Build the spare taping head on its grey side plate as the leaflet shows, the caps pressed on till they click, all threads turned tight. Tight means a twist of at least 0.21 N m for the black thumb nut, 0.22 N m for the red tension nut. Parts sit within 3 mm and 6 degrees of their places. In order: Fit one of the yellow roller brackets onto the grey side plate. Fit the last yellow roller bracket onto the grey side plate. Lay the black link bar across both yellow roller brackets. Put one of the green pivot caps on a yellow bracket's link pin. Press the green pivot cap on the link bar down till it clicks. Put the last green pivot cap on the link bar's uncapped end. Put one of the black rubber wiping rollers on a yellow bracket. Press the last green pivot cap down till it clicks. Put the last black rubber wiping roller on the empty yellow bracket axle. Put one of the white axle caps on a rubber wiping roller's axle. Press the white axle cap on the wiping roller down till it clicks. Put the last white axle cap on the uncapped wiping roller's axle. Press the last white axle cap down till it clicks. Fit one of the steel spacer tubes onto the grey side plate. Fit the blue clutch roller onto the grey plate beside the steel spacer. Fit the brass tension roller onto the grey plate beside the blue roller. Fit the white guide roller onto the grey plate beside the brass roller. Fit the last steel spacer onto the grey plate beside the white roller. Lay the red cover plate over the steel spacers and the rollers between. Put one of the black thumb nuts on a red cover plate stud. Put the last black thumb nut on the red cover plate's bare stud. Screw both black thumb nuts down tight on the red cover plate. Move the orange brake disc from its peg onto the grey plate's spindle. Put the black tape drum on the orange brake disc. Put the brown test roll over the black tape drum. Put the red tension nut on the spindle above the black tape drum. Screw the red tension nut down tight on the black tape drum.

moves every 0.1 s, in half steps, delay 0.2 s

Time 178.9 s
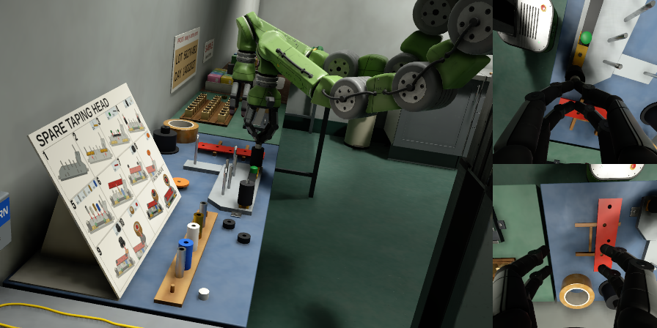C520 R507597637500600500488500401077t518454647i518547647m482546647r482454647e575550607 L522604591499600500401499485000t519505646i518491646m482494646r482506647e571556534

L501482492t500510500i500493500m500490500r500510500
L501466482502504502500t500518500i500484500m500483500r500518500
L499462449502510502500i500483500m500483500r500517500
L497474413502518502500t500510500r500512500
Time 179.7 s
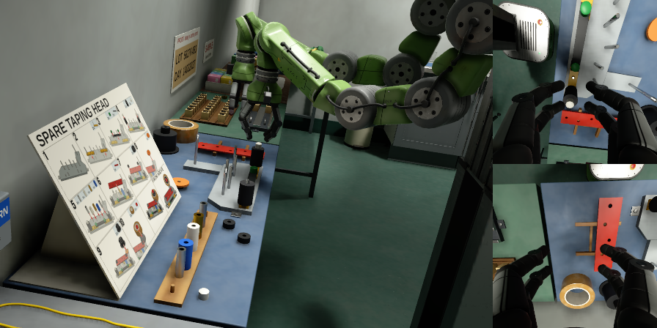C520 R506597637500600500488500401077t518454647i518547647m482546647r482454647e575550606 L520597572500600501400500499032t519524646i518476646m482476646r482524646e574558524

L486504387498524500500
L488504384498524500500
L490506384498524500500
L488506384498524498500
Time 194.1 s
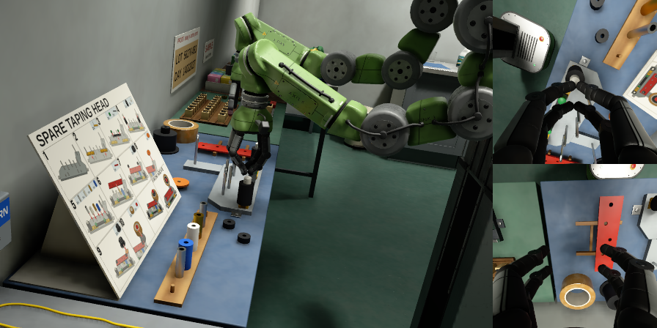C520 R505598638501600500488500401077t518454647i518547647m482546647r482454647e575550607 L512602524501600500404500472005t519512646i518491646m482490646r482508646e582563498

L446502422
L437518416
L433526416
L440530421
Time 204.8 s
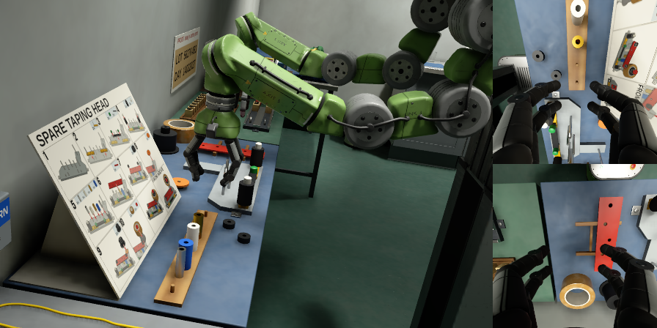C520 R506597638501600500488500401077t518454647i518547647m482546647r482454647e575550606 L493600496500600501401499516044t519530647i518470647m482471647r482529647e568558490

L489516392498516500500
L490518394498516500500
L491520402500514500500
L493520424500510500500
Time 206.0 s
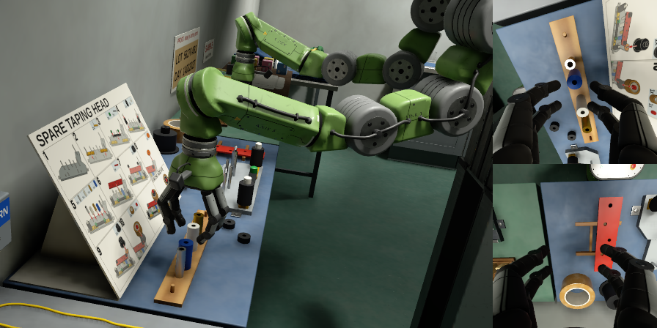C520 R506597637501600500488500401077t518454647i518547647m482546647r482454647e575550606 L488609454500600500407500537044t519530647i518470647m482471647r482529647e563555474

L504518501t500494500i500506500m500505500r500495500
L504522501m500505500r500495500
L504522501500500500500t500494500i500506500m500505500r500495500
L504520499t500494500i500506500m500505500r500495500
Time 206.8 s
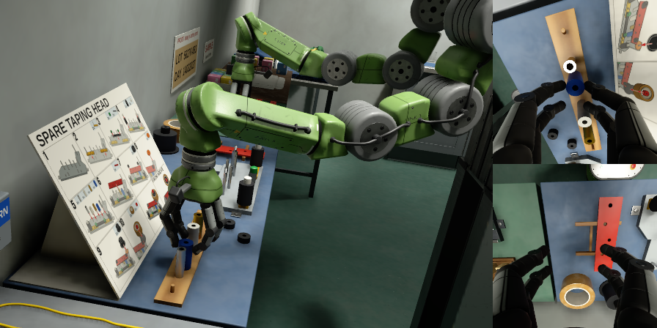C520 R506597637501600500488500401077t518454647i518547647m482546647r482454647e575550606 L488615455500600500407500537024t519520647i518479647m482478647r482521647e563558474

Lt500500499m500505500r500495500
L502500500i500501499m500505500r500495500
Lm500505500r500495500
Lm500505500r500495500
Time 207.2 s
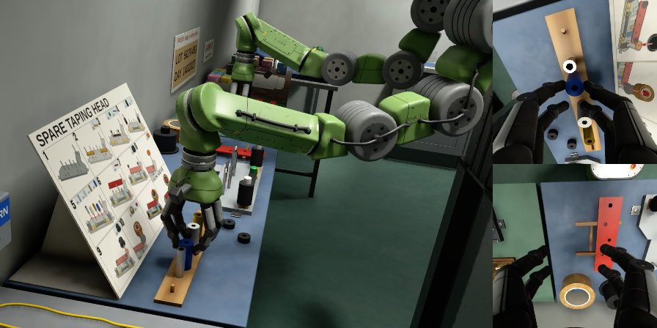C520 R506597637501600500488500401077t518454647i518547647m482546647r482454647e575550606 L488615455500600500407500537023t519519648i518480648m482484647r482516647e563558474

Lm500505500r500495500
Lm500505500r500494500
Lm500505500r500494500
Li500502499m500501499r500499499
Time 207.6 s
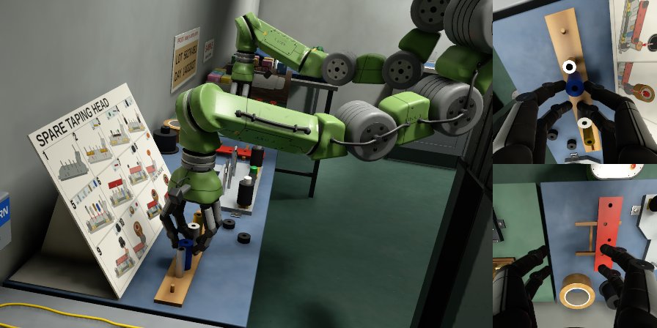C520 R506597637501600500488500401077t518454647i518547647m482546647r482454647e575550606 L488616455500600500407500537023t519519647i518480647m482490647r482510647e563558474

Lt500494498i500509497m500506497r500494497
Lt500490497i500515495m500512494r500488494
Lt500487495i500518493m500515492r500485492
hold
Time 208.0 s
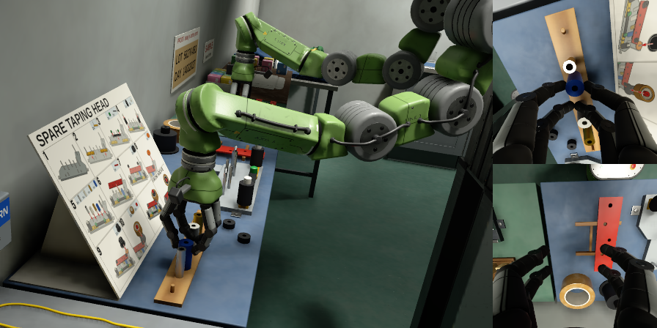C520 R506597637501600500488500401077t518454647i518547647m482546647r482454647e575550606 L488616455500600500407500537022t519519647i518481647m482493646r482507646e563558474

Lm500515493r500486493
L502498502
hold
hold
hold
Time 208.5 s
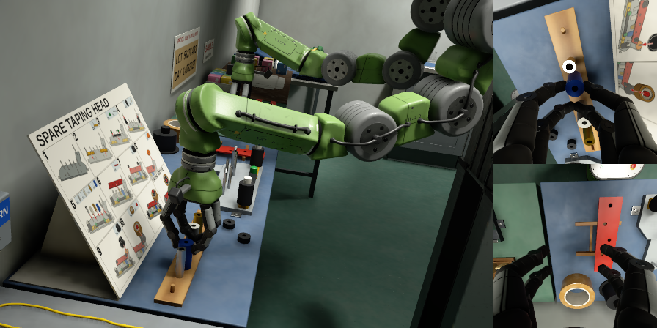C520 R506597637501600500488500401077t518454647i518547647m482546647r482454647e575550606 L488616455500600500407500537020t519517646i518482646m482494645r482505645e563558474

L504480501
L505460505500502500500
L505442519500510500500
L509430537500520500500
L515430562500532500500
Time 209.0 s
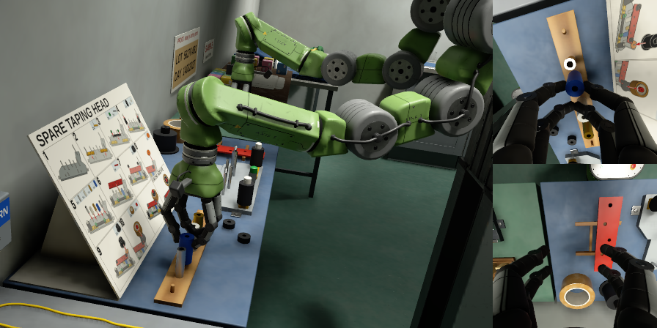C520 R506597637501600500488500401077t518454647i518547647m482546647r482454647e575550606 L488611455500600500407500538020t519517646i518482646m482494646r482505646e563557474

L518438582500542498500
L520452590500548498500
L520462594502548500500
L520472594502548500500
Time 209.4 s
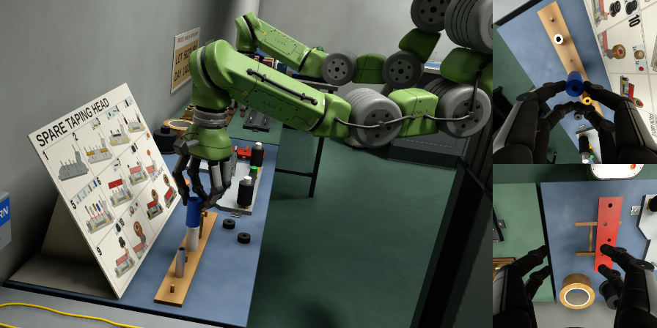C520 R506597637501600500488500401077t518454647i518547647m482546647r482454647e575550606 L491597467500600500418500557020t519517646i518482646m482494646r482505646e566552479

L520478592500550498500
L520482592500550498500
L520486592502548500500
L520490592502548500500
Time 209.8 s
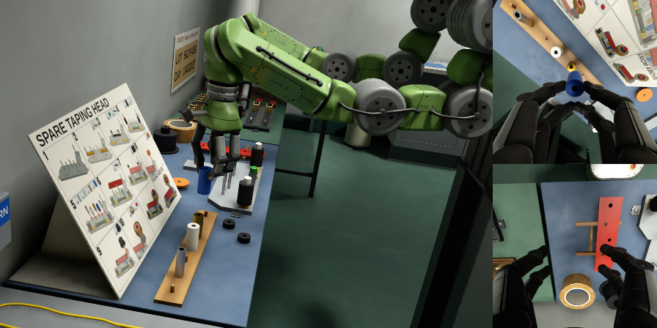C520 R506597637501600500488500401077t518454647i518547647m482546647r482454647e575550606 L495591485499600500440500580020t519517646i518482646m482494646r482505646e570548487

L520492592502548500500
L520494590502548500500
L520496590502548500500
L520498590500548500500
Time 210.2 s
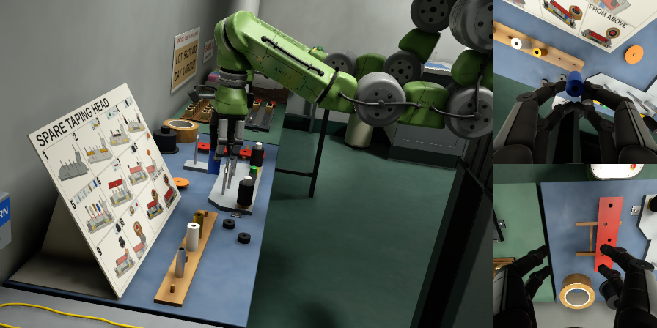C520 R506597638501600500488500401077t518454647i518547647m482546647r482454647e575550606 L499589508500600500478500598020t519517646i518482646m482494646r482505646e573546494

L520500590500546500500
L520504590502546500500
L520506590502548500500
L520508590502548500500
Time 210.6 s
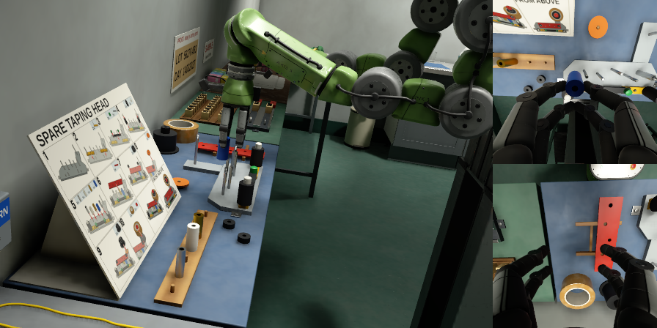C520 R506597638501600500488500401077t518454647i518547647m482546647r482454647e575550606 L503588528500600499514501599020t519517646i518482646m482494646r482505646e573544502

L519512588502548500500
L519518586502546502500
L518524580502544502500
L514528558502532500500
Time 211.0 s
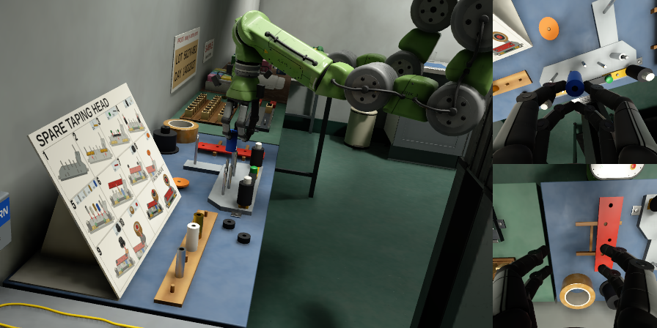C520 R506597638501600500488500401077t518454647i518547647m482546647r482454647e575550606 L507591549501600499549500587020t519517646i518482646m482494646r482505646e572543510

L510528535502518500500
L506518513502508502500
L502506502
hold
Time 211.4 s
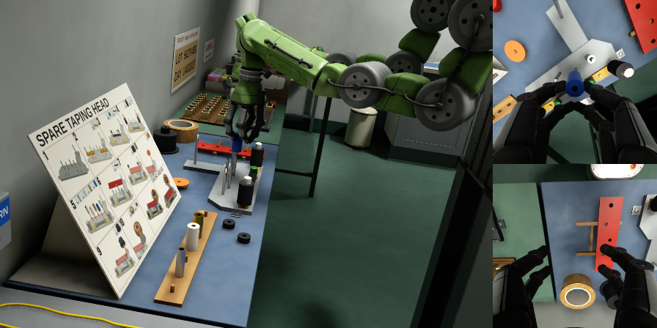C520 R506597638501600500488500401077t518454647i518547647m482546647r482454647e575550606 L510597562501600499569500572020t519517646i518482646m482494646r482505646e571544517

hold
hold
hold
hold
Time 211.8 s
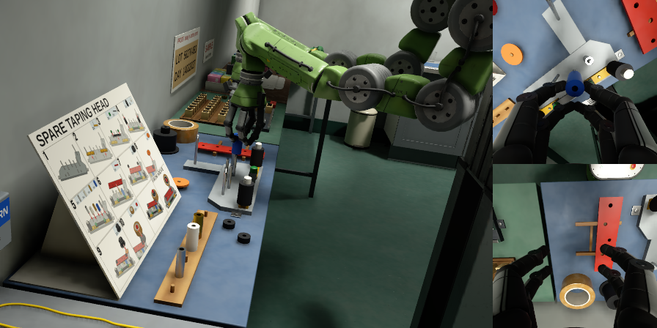C520 R506597637501600500488500401077t518454647i518547647m482546647r482454647e575550606 L510598563500600500570500572020t519517646i518482646m482494646r482505646e572545517

L503498495
L503498493
Le496482501
Le496480503
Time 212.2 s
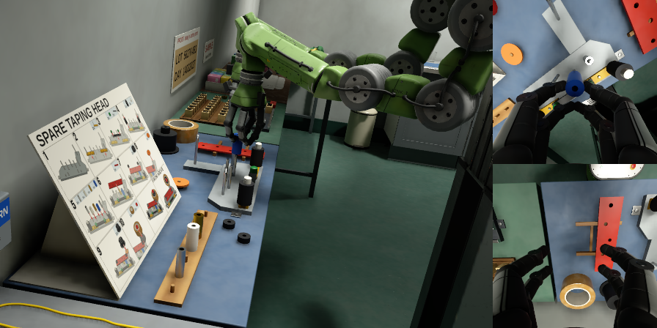C520 R506597638501600500488500401077t518454647i518547647m482546647r482454647e575550606 L510598563500600500570500572020t519517646i518482646m482494646r482505646e572545517

hold
hold
L500502498
L500504498502500498500
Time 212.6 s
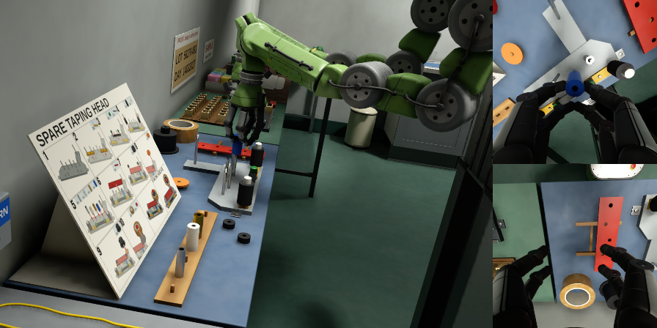C520 R506597638501600500488500401077t518454647i518547647m482546647r482454647e575550606 L510598563500600500570500572020t519517646i518482646m482494646r482505646e572544516

L502506498
L502506498
L502506498
L502506498
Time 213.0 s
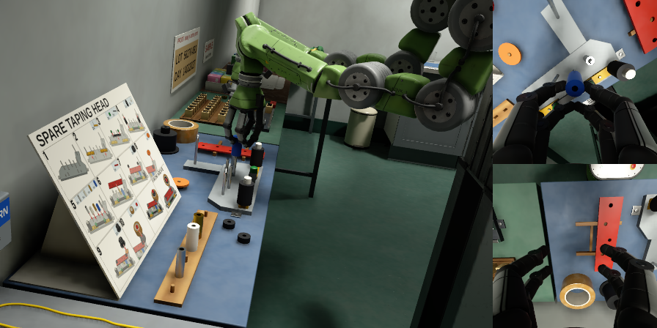C520 R506597638501600500488500401077t518454647i518547647m482546647r482454647e575550606 L510599563501600501570499572020t519517646i518482646m482494646r482505646e571544516

hold
hold
hold
hold
hold
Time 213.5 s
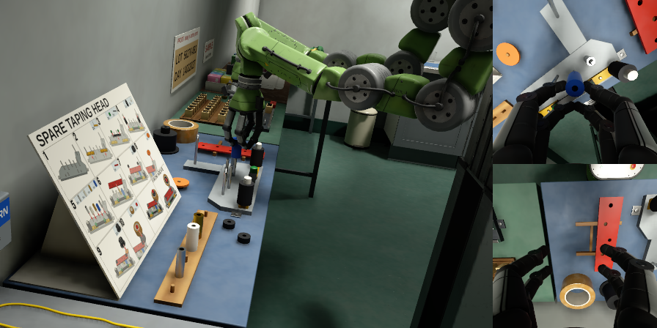C520 R506597638501600500488500401077t518454647i518547647m482546647r482454647e575550606 L510601563501600501570499572020t519517646i518482646m482494646r482505646e571545516

L504516497
L504536497
L504550499
L502552498
L502544498
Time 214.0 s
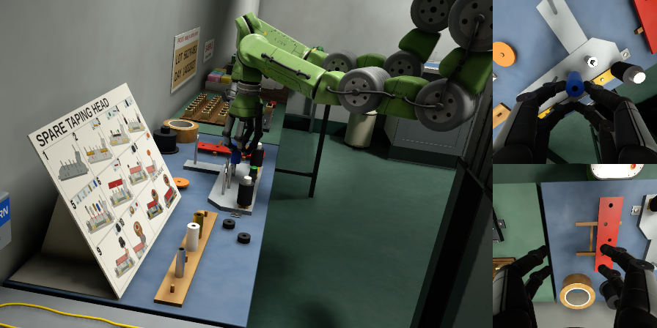C520 R506597638501600500488500401077t518454647i518547647m482546647r482454647e575550606 L510606563501600500570499572020t519517646i518482646m482494646r482505646e572547516

L502530498
L502514500
hold
hold
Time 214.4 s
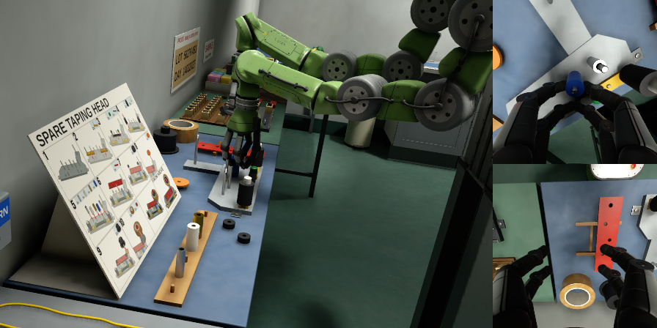C520 R506597638501600500488500401077t518454647i518547647m482546647r482454647e575550606 L510615563502600500570499572020t519517646i518482646m482494646r482505646e572551516

Lt500491497i500513496m500511495r500489495
Lt500497499i500504499m500504499r500496499
Lt500501500i500499500m500499500r500501500
Lt500501500i500499500m500499500r500501500
L502500498500498500500t500502500i500499500m500498500r500502500
L502496498t500502500i500498500m500498500r500502500
L502478498500502500500t500506500i500495500m500493500r500507500
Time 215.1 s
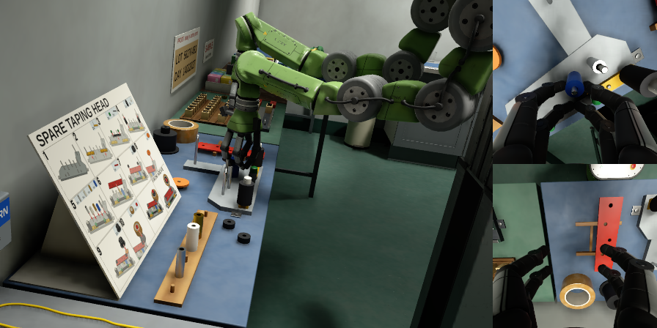C520 R506597638501600500488500401077t518454647i518547647m482546647r482454647e575550606 L510615563501600501570499572023t519519647i518480647m482493646r482507646e572551516

L501460496t500510500i500490500m500482500r500518500
L501448492500496500500t500507500i500492500r500517500
L499446484500488500500t500503500i500496500r500513500
L493458461500468500500t500499500i500501500m500494500
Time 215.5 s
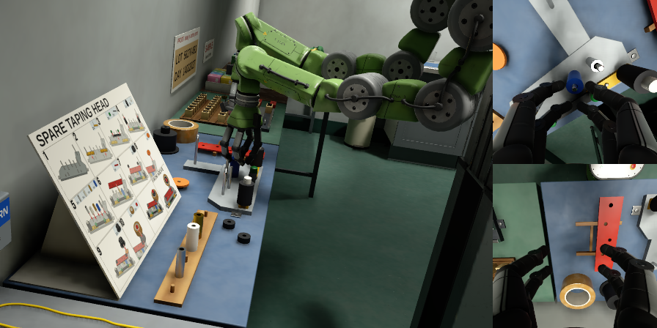C520 R506597638501600500488500401077t518454647i518547647m482546647r482454647e575550606 L510610563501600501570499572033t519525647i518475647m482486646r482514646e572550516

L487478437498446500500
L483490426500434498500
L482494422500432498500r500501500
L482496422498432500500
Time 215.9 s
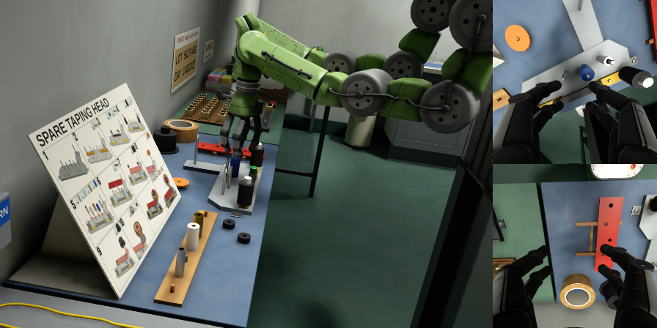C520 R506597638501600500488500401077t518454647i518547647m482546647r482454647e575550606 L508602555500600501551499586039t519527647i518472647m482474646r482526646e572548512

L484498422498432500500
L484500422500432500500
L482502422498432500500
L482504422498432500500
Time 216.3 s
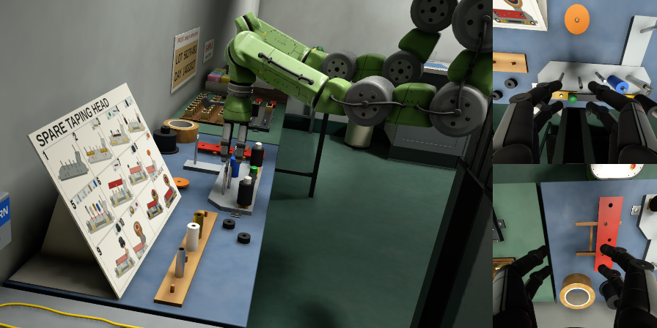C520 R506597638501600500488500401077t518454647i518547647m482546647r482454647e575550606 L504601538501600501501499600038t519527647i518473647m482473646r482527646e573551505

L483502424498432500500
L482502422500432500500
L482504422500432500500
L483506424498432500500
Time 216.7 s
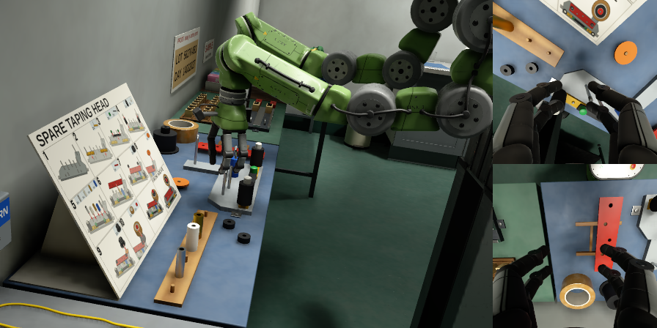C520 R506597638501600500488500401077t518454647i518547647m482546647r482454647e575550606 L499602522500600501451499587038t519527647i518473647m482473646r482527646e572553499

L483506424498432500500
L485508424500432500500
L483510424500432500500
L483512424498432498500
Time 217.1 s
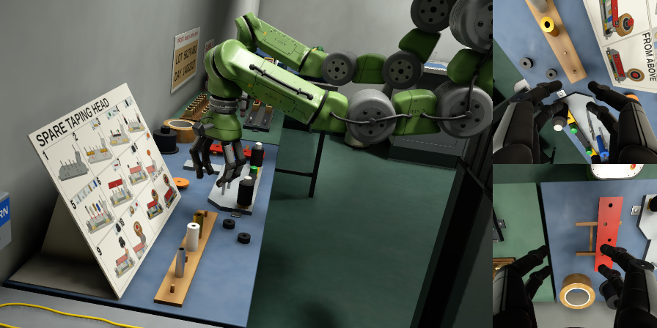C520 R506597638501600500488500401077t518454647i518547647m482546647r482454647e575550606 L495603505500600501414500551038t519527647i518473647m482473646r482527646e570556493

L483514426498436500500
L488518441498448500500
L493518461500464500500
L498510478500482500500
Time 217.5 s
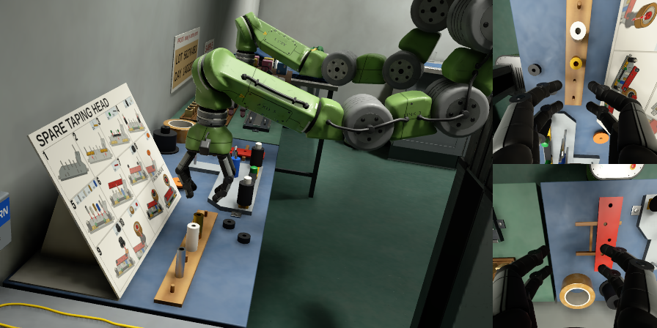C520 R506597637501600500488500401077t518454647i518547647m482546647r482454647e575550606 L490606489500600501400500503038t519527647i518473647m482473646r482527646e567558487

hold
L502498500498500502500
hold
hold
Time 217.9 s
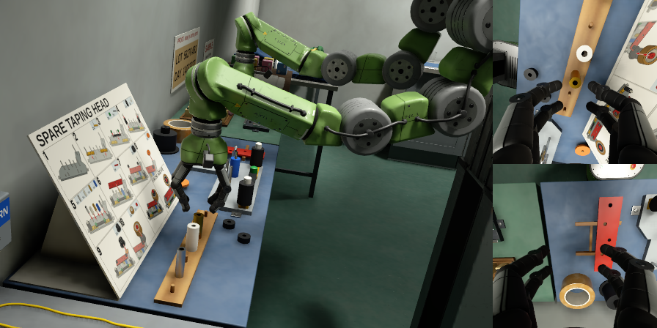C520 R506597637501600500488500401077t518454647i518547647m482546647r482454647e575550606 L489609483501600501401501486038t519527647i518473647m482473646r482527646e565559485

hold
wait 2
L502498502
hold
hold
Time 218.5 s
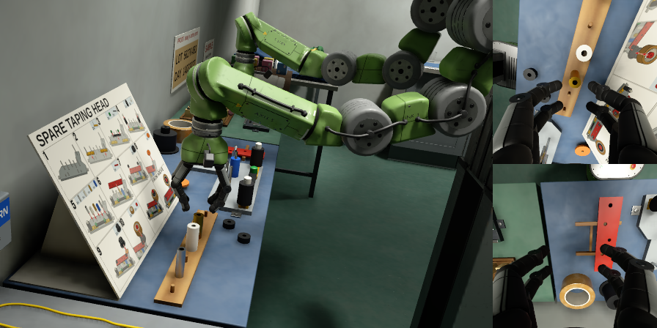C520 R506597637501600500488500401077t518454647i518547647m482546647r482454647e575550606 L489609483500600500401500486038t519527647i518473647m482473646r482527646e566559485

hold
L502508500t500495500i500506500m500504500r500496500
L502516500
L502522500t500495500m500504500r500496500
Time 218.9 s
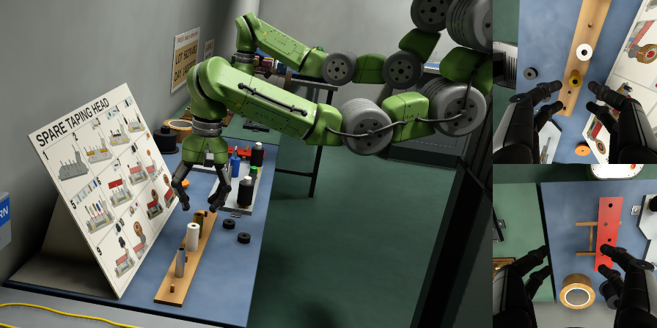C520 R506597637501600500488500401077t518454647i518547647m482546647r482454647e575550606 L489609483500600500401500486038t519527647i518473647m482473646r482527646e566559485

L502524500t500495500i500506500m500504500r500496500
L502518500t500495500i500506500m500504500r500496500
L502512500t500495500m500504500r500496500
Lt500495500i500506500m500504500r500496500
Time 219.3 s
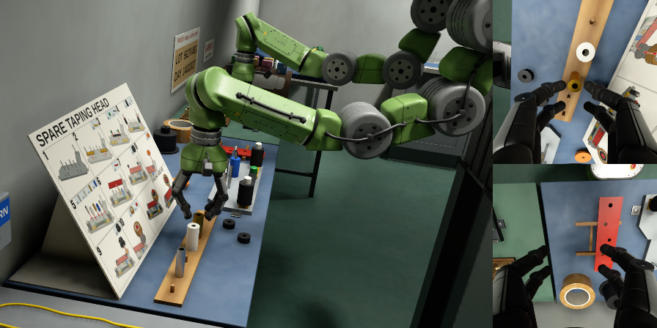C520 R506597637501600500488500401077t518454647i518547647m482546647r482454647e575550606 L489614484500600500401500486024t519520647i518480647m482478646r482522646e566561485

Lt500495500i500506500m500504500r500496500
Lt500499500i500501500m500504501r500496501
Lt500500499i500500499m500504500r500496500
Lt500500499m500505500r500495500
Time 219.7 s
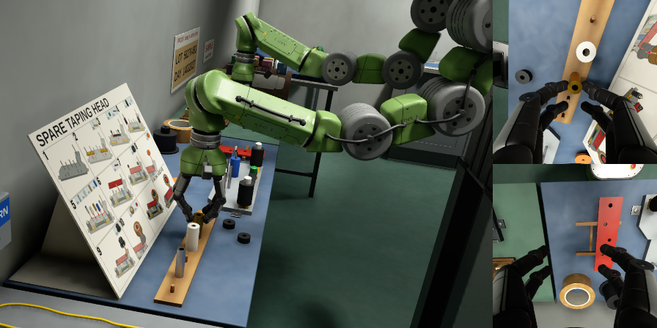C520 R506597637501600500488500401077t518454647i518547647m482546647r482454647e575550606 L489615484500600500401500486016t519516647i518484648m482483646r482518646e566562485

Lm500506500r500494500
hold
Lm500505500r500495500
Lm500506500r500494500
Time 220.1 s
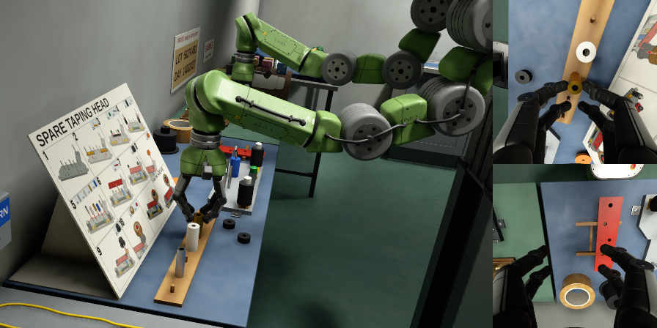C520 R506597637501600500488500401077t518454647i518547647m482546647r482454647e575550606 L489615484500600500401500486018t519517647i518483647m482488647r482512647e566562485

Lr500494500
Lt500498500i500503499m500502499r500498499
Lt500494498i500510497m500507496r500493496
L502496500t500489496i500516494m500513492r500487492
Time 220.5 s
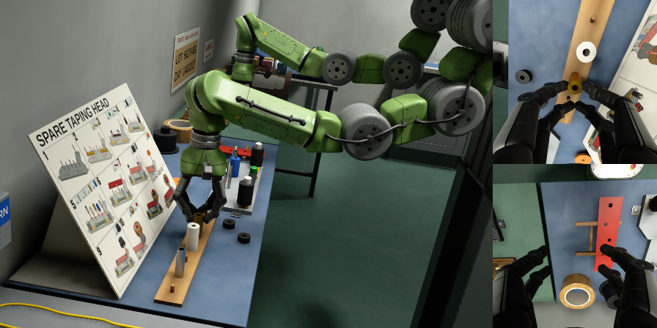C520 R506597637501600500488500401077t518454647i518547647m482546647r482454647e575550606 L489615484500600500401500486018t519517647i518483647m482493647r482507647e566562485

L502482500t500488495i500517493m500515492r500485492
L502464502500498500500t500488495i500517493m500515493
L505446515500484500500
L508436535500468500500
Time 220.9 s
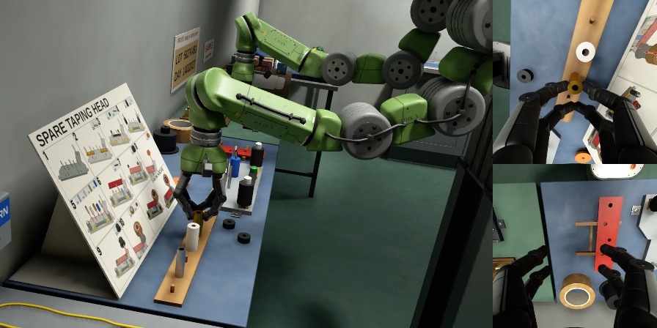C520 R506597637501600500488500401077t518454647i518547647m482546647r482454647e575550606 L489613484500600500401500486014t519515646i518485646m482495645r482505645e566561485

L510440557500450500500
L511452573500438498500
L510464579500432498500
L510472579500430500500
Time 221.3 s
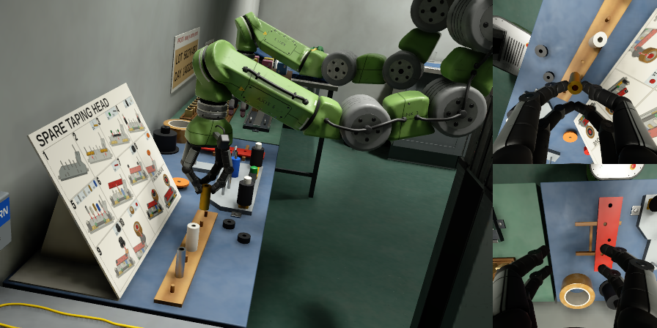C520 R506597637501600500488500401077t518454647i518547647m482546647r482454647e575550606 L490602491499600500407499464014t519515646i518485646m482495646r482506645e566558488

L512478579502430500500
L512482579502430500500
L512484579500430500500
L511488577500430500500
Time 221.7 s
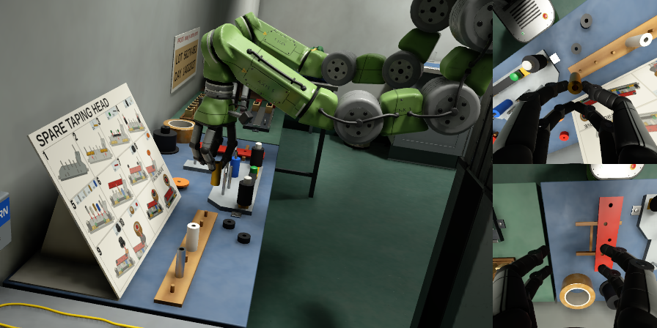C520 R506597638501600500488500401077t518454647i518547647m482546647r482454647e575550606 L492595511500600500443500418014t519515646i518485646m482495646r482506645e565557495

L513490577502430500500
L511492577502430500500
L512496579500430500500
L512498579500430500500
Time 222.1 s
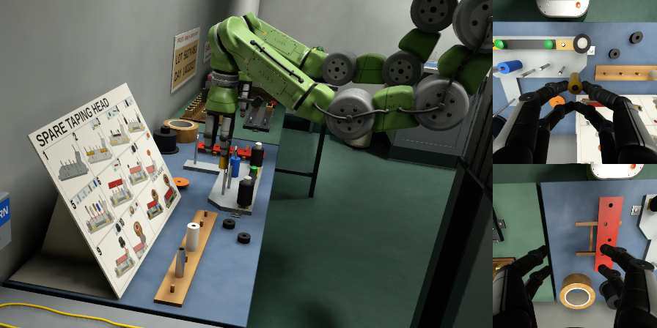C520 R506597638501600500488500401077t518454647i518547647m482546647r482454647e575550606 L495593526500600500486500401014t519515646i518485646m482495646r482506645e564558503

L513504577502432500500
L512510571502434500500
L510516555502448500500
L508518535502466502500
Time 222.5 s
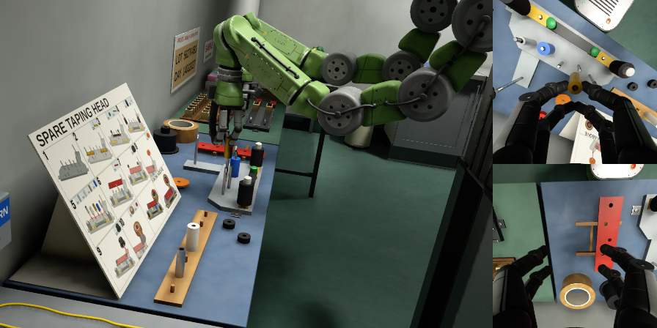C520 R506597638501600500488500401077t518454647i518547647m482546647r482454647e575550606 L497594544500600499537499407014t519515646i518485646m482495646r482506645e561559512

L506512513500484502500
hold
L503498495502500500500
hold
